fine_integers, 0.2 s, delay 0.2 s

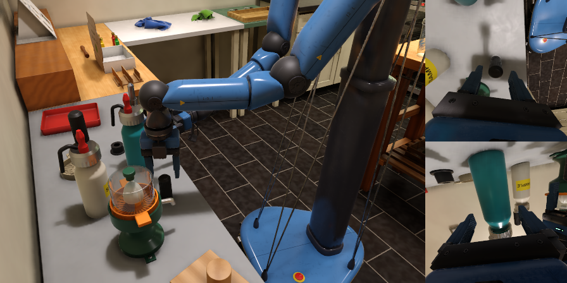R 594 -44 116, 94 32 -9, -32 95 0, 94. L 582 143 91, 0 0 -100, -98 21 0, 58. Base. Camera 635 835 640, -22 -80 -55, -96 27 -1
59412,-4427,11641,-2709,16488,2490,9400,58236,14311,9136,-19711,24441,25,5800,0,0,0

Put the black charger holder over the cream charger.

64064,-2880,11207,-2634,16486,2426,5400,58132,14426,4033,-19689,24410,-68,1800,7,-6,-1
